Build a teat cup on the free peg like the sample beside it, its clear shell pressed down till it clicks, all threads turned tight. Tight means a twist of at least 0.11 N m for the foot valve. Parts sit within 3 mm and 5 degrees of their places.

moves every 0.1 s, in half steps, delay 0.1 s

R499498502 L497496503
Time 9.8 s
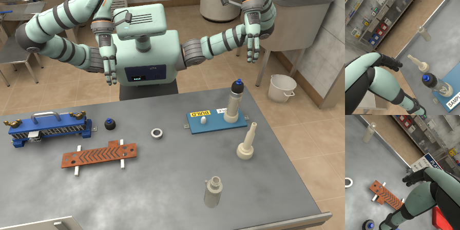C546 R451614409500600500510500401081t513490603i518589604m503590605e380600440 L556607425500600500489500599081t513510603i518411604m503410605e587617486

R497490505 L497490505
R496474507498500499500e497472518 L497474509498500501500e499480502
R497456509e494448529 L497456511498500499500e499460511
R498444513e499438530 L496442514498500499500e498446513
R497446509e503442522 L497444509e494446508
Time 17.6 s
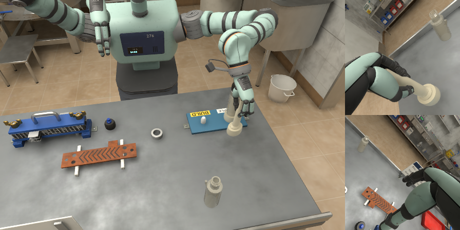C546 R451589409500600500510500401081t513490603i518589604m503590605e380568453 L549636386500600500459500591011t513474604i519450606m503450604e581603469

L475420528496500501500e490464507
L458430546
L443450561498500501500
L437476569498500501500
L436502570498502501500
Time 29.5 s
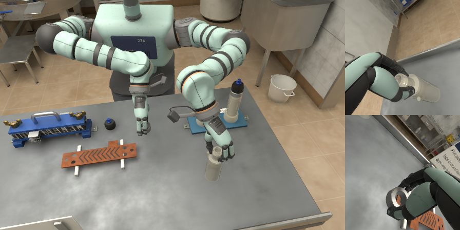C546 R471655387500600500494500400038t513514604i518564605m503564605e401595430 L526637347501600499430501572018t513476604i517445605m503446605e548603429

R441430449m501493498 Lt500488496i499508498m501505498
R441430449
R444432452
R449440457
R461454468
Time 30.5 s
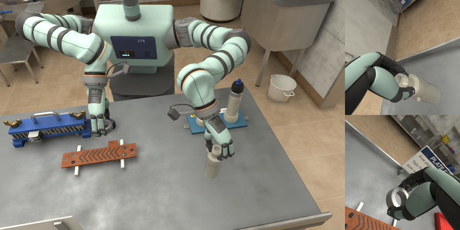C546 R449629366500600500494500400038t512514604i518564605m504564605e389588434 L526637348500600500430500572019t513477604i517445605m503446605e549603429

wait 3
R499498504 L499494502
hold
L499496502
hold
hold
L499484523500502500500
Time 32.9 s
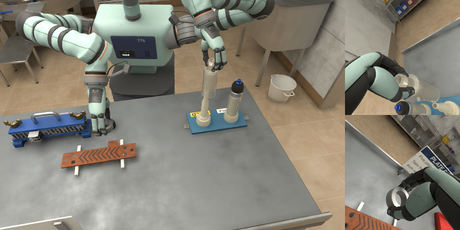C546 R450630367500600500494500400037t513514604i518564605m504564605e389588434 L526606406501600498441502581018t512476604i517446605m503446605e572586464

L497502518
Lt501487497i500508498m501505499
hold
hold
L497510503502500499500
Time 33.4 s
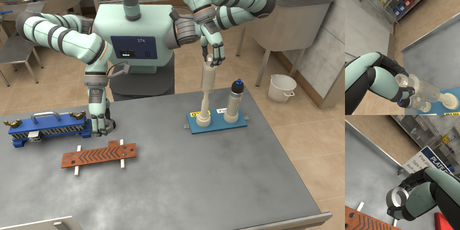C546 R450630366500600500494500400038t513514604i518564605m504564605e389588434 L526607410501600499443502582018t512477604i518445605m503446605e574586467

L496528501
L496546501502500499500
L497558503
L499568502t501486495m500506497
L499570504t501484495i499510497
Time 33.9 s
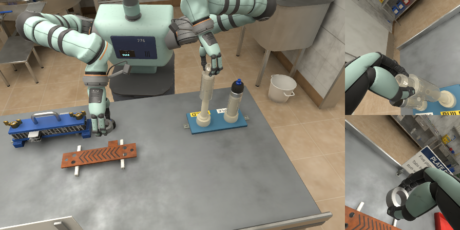C546 R450630366500600500494500400038t513514604i518564605m504564605e389588434 L526617410502600500443501582018t513477605i518445605m503446606e575589466

L499560504t502482494i499511496m501507497
L497546503t502481494i499512496m501507497
L497534503t501484495i500510497m501506498
L497526503t501486496i500508497m500505498
L499524502t500487496
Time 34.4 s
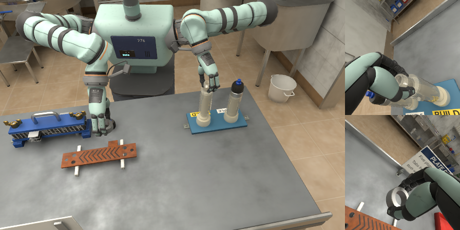C546 R450630366500600500494500400038t513514604i518564605m504564605e389588434 L526634410502600500443501582018t513476604i517445605m504446605e577594466

L499522502
L499522502i500508498
L497518505
L497510505
hold
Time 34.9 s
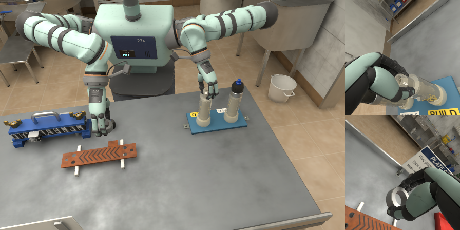C546 R450630366500600500494500400038t513514604i518564605m504564605e389588434 L526641410501600500443501582018t513477604i518445605m503446605e578596465

hold
L499504502
L499514502
L499520502t501486496i499509497
L501528502t502483495
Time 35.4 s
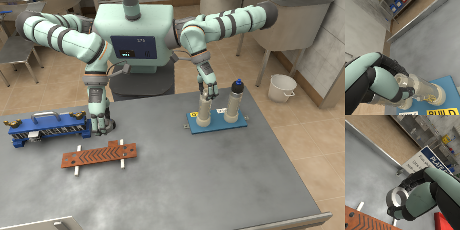C546 R449629367500600500494500400038t513514604i518564605m504564605e389588434 L525642411501600499443501582018t512476604i518445605m503446605e578596465

Lt502482494i499511497m500506498
Lt502481494m501507498
L502514499
L502504499
L501492502
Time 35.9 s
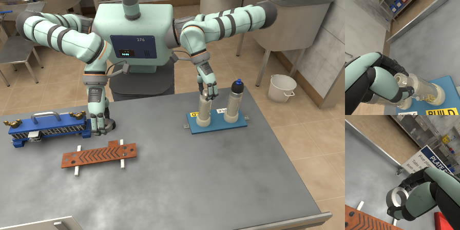C546 R449630367500600500494500400038t513514604i518564605m504564605e390589434 L525642411501600500443501582018t512476604i518445605m503445605e578597465

L499484502
L497484505
Lt501488497i499508498m500506498
L497492505
hold
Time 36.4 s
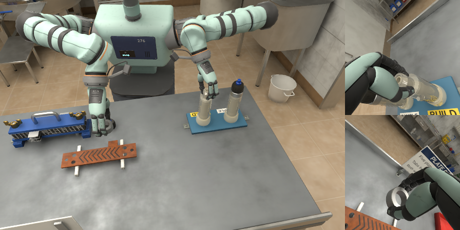C546 R450629366500600500494500400038t513514604i518564605m504564605e389588434 L526640411501600500443501582018t513476604i518445605m504445605e578596465

Lt501487496m500505498
hold
hold
L498496501
hold
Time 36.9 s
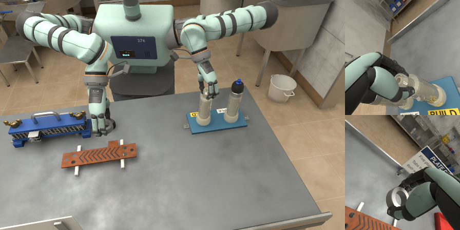C546 R450630366500600500494500400038t513514604i518564605m504564605e389588434 L526640410501600500443501582018t513476604i518445605m503445605e578596465

hold
hold
hold
L497504503500498500500t500493498i500504499m500503499
L497508503500496500500t500501500i500501500m500501500
L499504502i500499500m500499500
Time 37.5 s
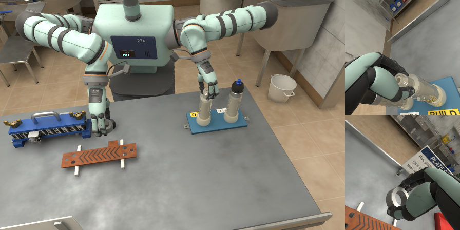C546 R450629366500600500494500400038t513514604i518564605m504564605e389588434 L526641410501600500442501582019t513476604i518445605m503445605e578596465

L499498502t500501500i500498500m500498500
L499492502500502500500t500501500i500497500m500497500
L499484502t500502500i500497500m500497500
L497466503500502500500t500508500i500492500m500491500
L495450504500504500500t500513500i500487500m500486500
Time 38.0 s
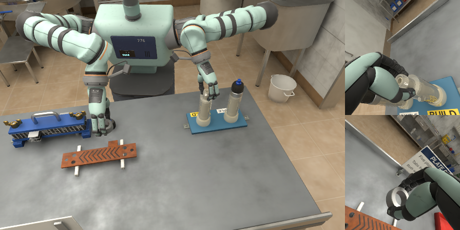C546 R450630366500600500494500400038t513514604i518564605m504564605e389588434 L526640410501600500442500582024t512479604i518442605m503443605e578596465

L480444504500510500500t500517500i500484500m500483500
L461450503500518500500i500488500
L432478502498522501500
L408508501500520500500
L398522500500516500500m501499500
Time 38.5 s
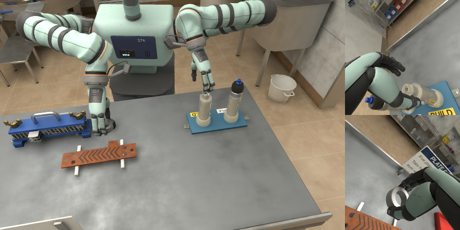C546 R450629367500600500494500400038t513514604i518564605m504564605e389588434 L515630410501600500454501589060t512497604i518424606m503424606e571590457

L398528500500514500500
L400532501500516500500
L401532503499518502500
L401532503499518502500
L401534503501520502500
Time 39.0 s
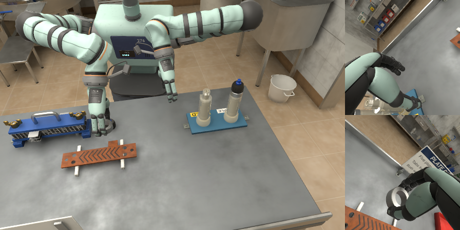C546 R449630366500600500494500400038t513514604i518564605m504564605e389588434 L490638409502600500467501594062t512498604i518424606m504424606e555587442

L400536501501520502500
L400534501499518502500
L400534501499516502500
L402534501499516502500
L403536503499516502500e417546462
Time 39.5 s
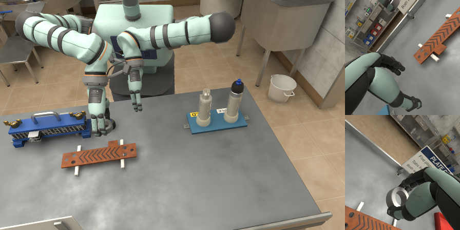C546 R449630366500600500494500400038t513514604i518564605m504564605e389588434 L463648409501600500484500599062t512498604i518424606m504424606e531589428

Rt500519496i500487497e501508496 L406538501501516502500e419550466
L415542501501516502500e430554475
L427542501499518502500e448554480
L454534499499516502500
L479524500499514502500
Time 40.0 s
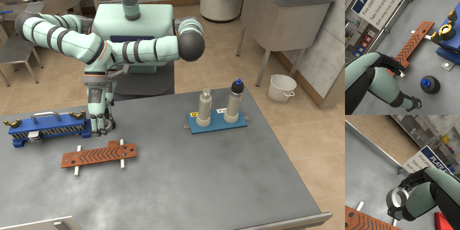C546 R449630366500600500494500400037t512514604i518563605m504564605e389588434 L438659409501600500499500600062t512498604i518424606m504424606e510600421

L494510502
hold
hold
L501498502
Rt503520496i499488498
hold
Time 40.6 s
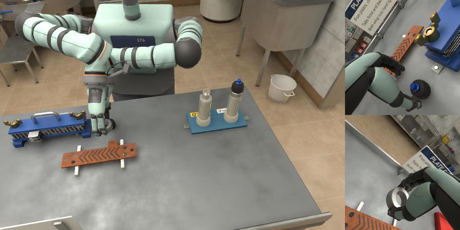C546 R449629366500600500494500400037t511514604i518563605m504564605e389588434 L435663409500600500505500600062t512498604i518424606m504424606e509605420

L503498503
hold
hold
hold
L502512501t500494500i500504500m500505500
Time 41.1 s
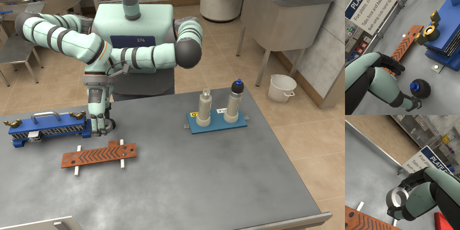C546 R449630366500600500494500400038t513514604i518563605m504564605e389588434 L435663409500600500505500600062t512498604i518424606m504424606e509605420

L502530501
L501540502i500504500m500505500
L501542502t500495500i500504500m500505500
L501536502t500495500i500504500m500505500
L501524502i500504500m500505500
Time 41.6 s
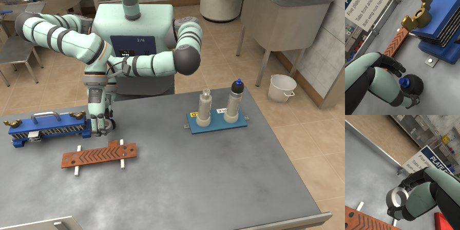C546 R449630366500600500494500400038t513514604i518563605m504564605e389588434 L436673409500600500505500600049t513491604i518429606m504430606e508610419

L501510502t500496500i500504500m500505500
Lt500496500i500505500m500506500
Lt500496500i500505500m500506500
Lt500496500i500505500m500506500
Lt500501500i500506500m500500499
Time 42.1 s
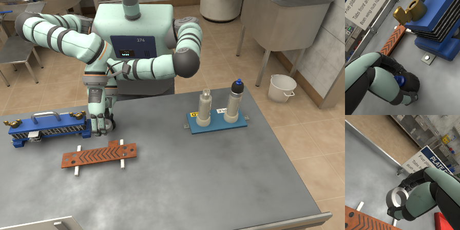C546 R449629366500600500494500400038t513514604i518563605m504564605e389588434 L436675409500600500505500600037t513487604i518436606m504437606e508613419

Li500506500
Lt500492499i500504499m500504499
Lt501484498i500506498m500506499
Lt501487499i500504499
L501494504t501488498i500506499
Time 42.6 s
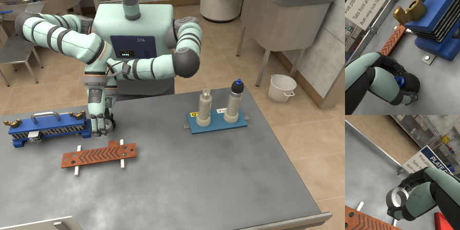C546 R449630366500600500494500400038t513514604i518563605m504564605e389588434 L436675409500600500505500600035t513486605i518439605m504439605e508613419

L501478504500498500500t501486498i499508499m500506499
L506460506500494500500t501485497i499509498
Rt503520496i499488497 L527450519500488500500m500506498
L547446532500484500500
L559454534500484500500t501484497
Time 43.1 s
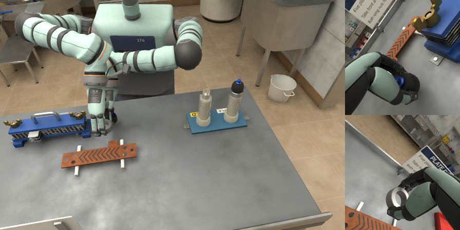C546 R449630366500600500494500400037t513514604i518563605m504564605e389588434 L440667411500600500499500600034t513486605i517439605m504439605e509606420

L559466534500488500500t501482496i500510498m500507498e537462512
L547478530502492499500t501480496i500511498e532480509
L532486522502494499500t501479495i500512497m500508498
L516492512
Lt500486497i499508498m500506498
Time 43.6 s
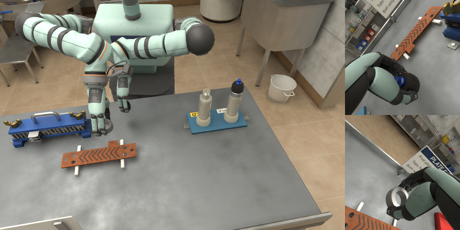C546 R449630366500600500494500400037t514514604i518564605m504564605e389588434 L452660418499600500490500600034t513485604i518439605m503439605e518595423

L501496502
hold
B500501500
B497507504
B491518512
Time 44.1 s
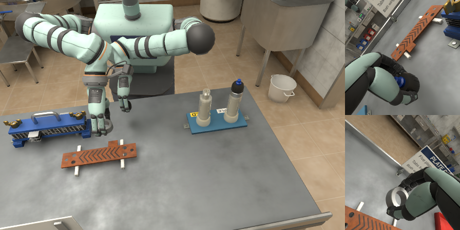C546 R450630366500600500494500400037t514514604i518563605m504564605e389588434 L452660418500600500490500599034t513486604i517439605m503439605e519595424

B485530521
B480540527
B475548532
B473552535
B473553536
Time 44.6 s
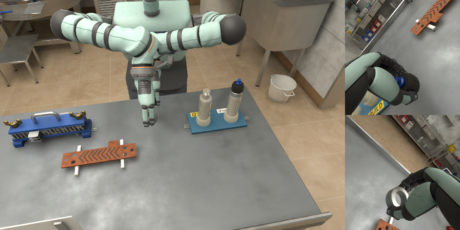C546 R486630376500600500504500400037t514514604i518564605m504564605e415588437 L484660428499600500480500598034t513486604i517439605m503439605e545594438

B474551535
B477545531
B482536525
B487525518
Rt500520496 B493513509
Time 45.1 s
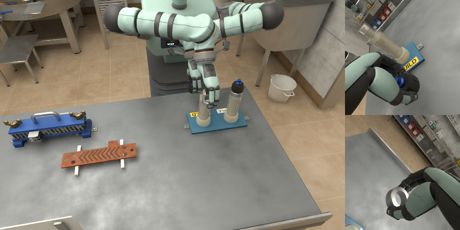C546 R530629393499600500516500401037t514514604i518564605m504564605e455589445 L521660445499600500469500595034t513486604i517439605m503439605e583595463

hold
hold
hold
hold
hold
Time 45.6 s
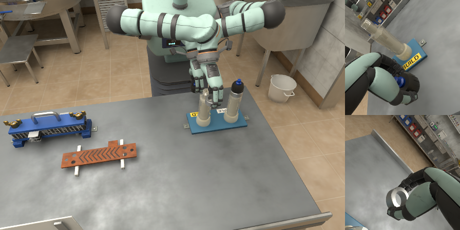C546 R529630393500600500516500401038t512514604i518563605m504564605e456588446 L520661444500600500468500595034t513486604i517439605m503439605e584595464

hold
hold
Lt499485497m501506498
hold
hold
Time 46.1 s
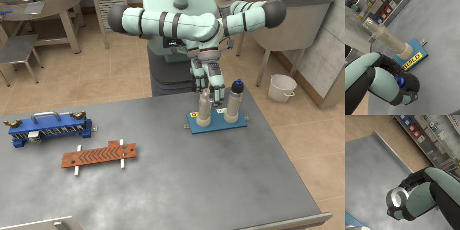C546 R530630393500600500516500401038t512514604i518563605m504564605e456588446 L521660445499600500468500595034t512486604i517439605m503439605e584595464

R497492518
R493486540
R489486560
R487488573501500502500
R488496564
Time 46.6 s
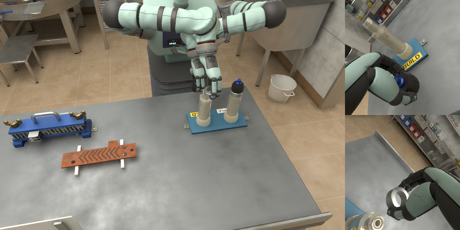C546 R528628403500600500516500401038t512514604i518563605m504564605e452585447 L521660445499600500468500595034t511486604i517439605m504439605e584595464

R493510544502498501500t503520496m500493499
R496512522
R500504508
hold
R499496502 Lt502485498i500507499
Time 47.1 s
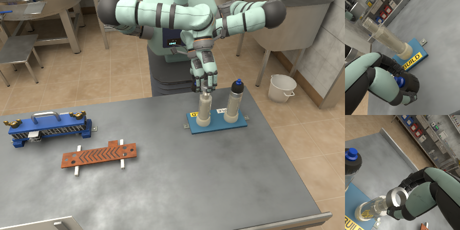C546 R527630411499600501517501402037t514514604i518563605m504564606e449583448 L521661445499600500468500595034t511486604i517439605m504439605e584595464

hold
R499502504499500502500
R499508504498500507500
R501514504500500508500
R501516502
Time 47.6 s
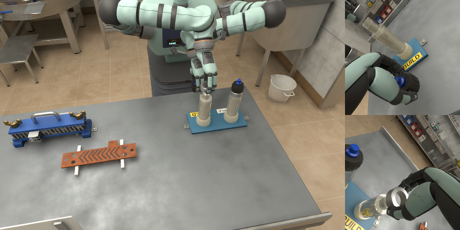C546 R526632411496600500517501402037t514514604i518563605m503564606e450583449 L521660445500600500468500595034t512485605i518438605m504439605e584595464

R499522502
R499528502
R499528502t501520496
R499524502
R499514502
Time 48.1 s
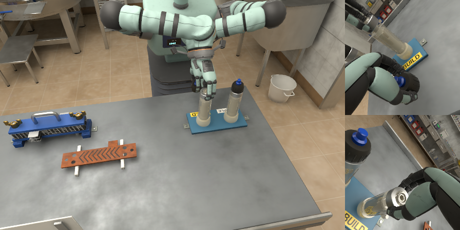C546 R526640411495600501517502402037t514514604i518563605m503564606e451586447 L521660445499600500468500595034t512485605i518438605m504439605e584595464

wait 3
R501496502
Rt500514498i499492499m500495499
R501496502500498500500t500504500i500498500m500499500
R499496502500496500500t500499500i500501500m500501500
Rt500499500i500501500m500501500
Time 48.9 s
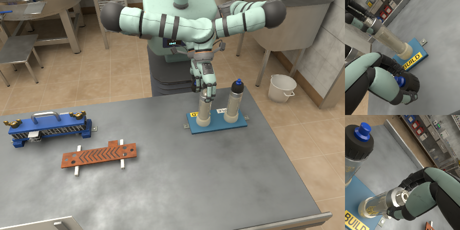C546 R526641411495600501518502402039t513513605i518564605m503564606e451587446 L521660445499600500468500595034t512485605i518438605m504439605e584595464

Rt500499500i500502500m500502500
R501490502499502498500t500498500i500502500m500503500
R501480504498504501500t500494500i500506500m500506500
R499462504t500490500i500511500m500511500
R499448502501500498500i500510500
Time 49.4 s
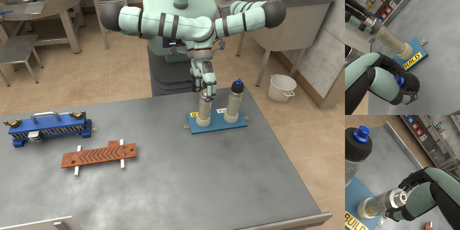C546 R526639411495600500518501402046t513509605i518567605m503568606e451586447 L521660445499600500468500595034t512485605i518438605m504439605e584595464

R496448501504500486500
R492456500505498475500m500502499
R485472498507496469500
R478486496508496466500
R472498492508496464500t499500500
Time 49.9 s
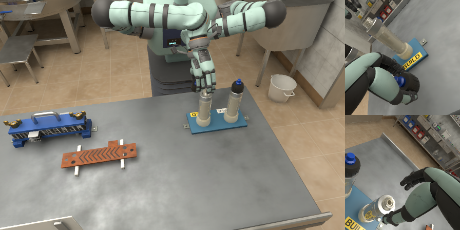C546 R525628411511599505519502402064t513501605i518577605m503577605e442586448 L521660445499600500468500595034t512485605i518438605m504439605e584595464

R470506490510496464500
R468514491510496464500
R470520492508496464500 L501492502
R473522494508496464500 L501470502500498500500
R478524496510496464500 L501446498499496498500
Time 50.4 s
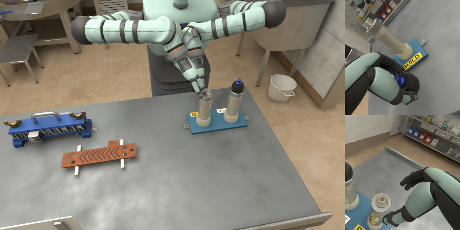C546 R518631408546587514524503403064t512501605i518577605m503577605e419603447 L521659445499600500468500595034t512485605i518438605m504439605e585593465

R482526497510496465500 L504426484499494498500
R484530496508496466500 L505414469501492498500
R486536496508496464500 L508414450501490498500e506480513
R488540495510496464500 L511424434499490498500
R491546499510496464500 L513436421499492498500t501483496i499509498m500508498
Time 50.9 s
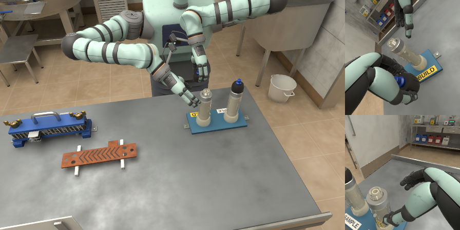C546 R514639406570568522528502404064t512501605i518577605m503577605e409616449 L521641437501600501462500593034t512485605i518438605m504439605e585585470

R494548500508496464500 L514448414499494498500t501481496i499511498
R496546501507494467500 L514460414498494499500t502479495i500512497m500509497
R498542501508496470500 L513472425498494499500
R501532502506498477500 L509490447498494499500
R501518504504498484500 L507506469498494499500t501480495
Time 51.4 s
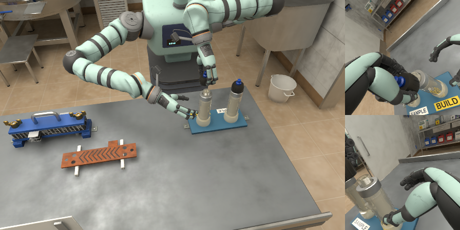C546 R512651406586541530533500406064t512501605i518577605m503577605e403636453 L525628415502600502456500590034t513485605i518439605m503439605e582586468

R503506503 L505508488498496499500
Lt500486497i499507499m501507498
hold
hold
hold
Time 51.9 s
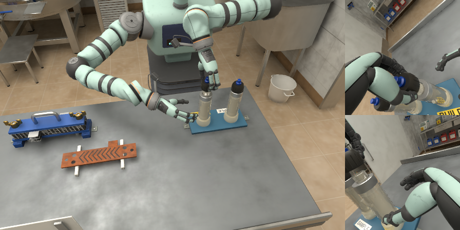C546 R512654406589534532534500406064t512501605i518577605m503577605e404642454 L526629410503600501453501588034t513486604i518439605m504439605e580588466

hold
R503496503
R506496505
L504496505
hold
hold
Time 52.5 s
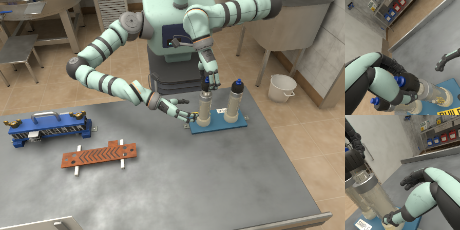C546 R513654406589534532534500406064t512501605i518577605m503577605e404641454 L526629410503600501453501588034t513486604i518439605m504439605e580588466

hold
R522504510t500504500i500495500m500495500
R541512517500502500500
R548514519i500495500m500495500
R548514521t500504500i500495500m500495500
R541512519t500504500i500495500m500495500
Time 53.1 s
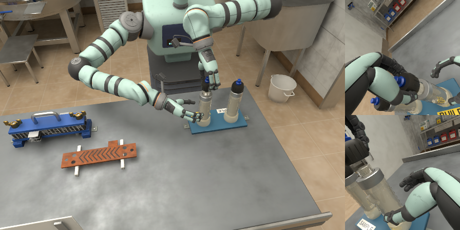C546 R521657408589534531533500406055t513504605i518572605m503572605e409641450 L526629410503600501453501588034t513486604i518439605m504439605e580588466

R529506514t500504500i500495500m500495500
R515502508t500504500i500495500m500495500
Rt500504500i500495500m500495500
Rt500504500i500495500m500495500
Rt500504500i500495500m500495500
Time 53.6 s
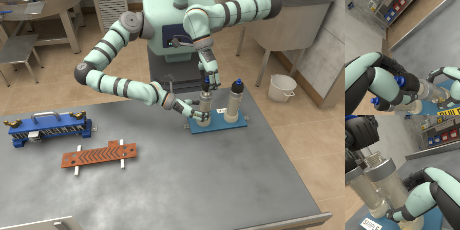C546 R526659410589534531533500406043t513509605i518565605m503565605e412644449 L526629410503600501453501588034t513486604i518439605m504439605e580588466

Rt500501500i500499500m500499500
Rt500508499i500495499m500498499
R502496506t501516497i500491498m500495498
Rt501521496i499487497m500493498
hold
Rt502521496i499486497m500491498 L501496502
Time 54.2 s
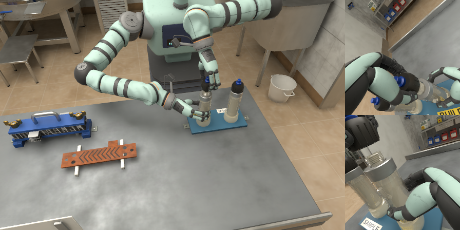C546 R526659410589534531533500406038t512512604i517562605m503564605e412644449 L526629410503600501453501588034t513486604i518439605m504439605e580588467

hold
hold
R500498506
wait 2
L497504505499500502500e502514493
L496512507497500505500e508520491
L497514505
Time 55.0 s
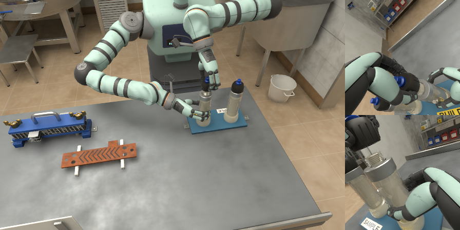C546 R526659411589534531533500406038t513513604i518562605m503564605e412645449 L526630410503600500453501588034t513486604i518439605m504439605e580589466

L501512504
L501512504
L501510502500502500500
L499506502500512500500
L499500504500524500500
